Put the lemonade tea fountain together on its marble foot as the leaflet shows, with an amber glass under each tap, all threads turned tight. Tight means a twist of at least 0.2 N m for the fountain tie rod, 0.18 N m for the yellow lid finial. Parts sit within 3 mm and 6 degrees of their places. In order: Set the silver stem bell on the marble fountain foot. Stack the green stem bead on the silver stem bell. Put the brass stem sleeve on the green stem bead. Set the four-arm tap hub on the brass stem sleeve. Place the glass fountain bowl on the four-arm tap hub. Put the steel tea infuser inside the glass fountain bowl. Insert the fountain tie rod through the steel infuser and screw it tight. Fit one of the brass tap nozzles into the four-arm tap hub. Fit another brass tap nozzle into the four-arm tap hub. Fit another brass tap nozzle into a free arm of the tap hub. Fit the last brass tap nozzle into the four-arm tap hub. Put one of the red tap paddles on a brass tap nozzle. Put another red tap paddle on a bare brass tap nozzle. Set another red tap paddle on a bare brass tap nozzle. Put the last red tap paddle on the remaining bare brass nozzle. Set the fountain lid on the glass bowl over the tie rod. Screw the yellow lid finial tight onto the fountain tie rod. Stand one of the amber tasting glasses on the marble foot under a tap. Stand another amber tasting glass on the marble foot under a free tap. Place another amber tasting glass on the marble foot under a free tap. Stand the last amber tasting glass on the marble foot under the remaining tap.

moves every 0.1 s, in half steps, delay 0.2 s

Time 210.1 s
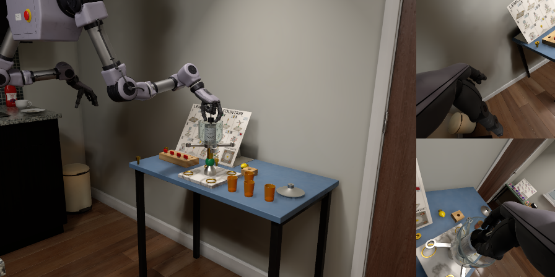C514 R505573630499600499597501476034t515522624i523571625m505572625r489540564l473538557e418537586 L334574730500600500434500425096t515512623i526395624m505394625r484394622l460398603e262529653

R500500500502390500500
R500498500502390502500
R500498500502386502500
R500498498502388502500
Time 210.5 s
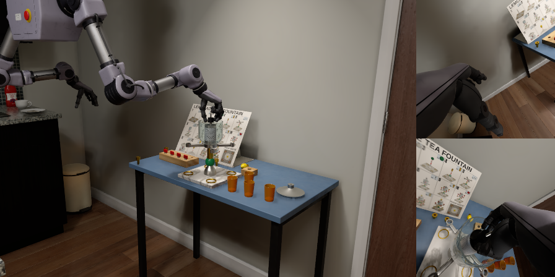C514 R505573630500600498585501552034t515522624i523571625m505571625r489540566l473538560e423534565 L334574729500600500434500425096t515512623i526395624m505394625r484394622l460398603e262529653

R500498498504388502500
R500498498502388504500
R500498498502388504500
R500498500502386504500
